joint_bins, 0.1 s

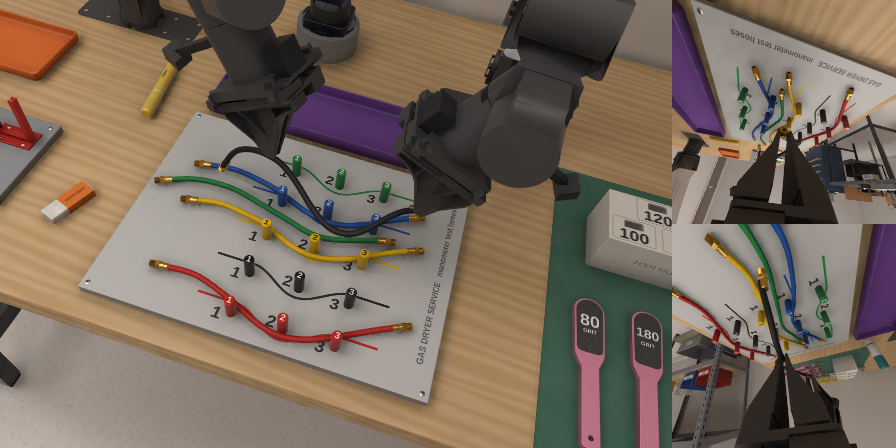R joints 45 21 82 48 74 -28, 361 38 925, 14 53 -84, -97 23 -1, 5. L joints 6 4 104 65 59 -75, 364 218 912, 7 -52 -85, 99 12 1, 10. Camera 751 188 1372, -58 -9 -81, -29 95 10

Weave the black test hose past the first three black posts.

119 144 103 142 120 113 0 131 145 107 129 129 132 1
